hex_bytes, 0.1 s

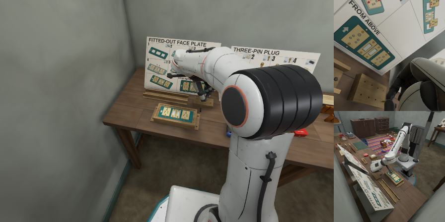R 224 545 564, 37 87 -33, 59 5 80, 0, tips 24 55 155, 26 75 157, 9 62 100, -14 58 89, -30 57 81. Base. Camera 606, 0 75 66, 100 0 0

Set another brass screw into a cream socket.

83A7267D17F881B801FFF800800800800800800800800800800800800800800800800800800
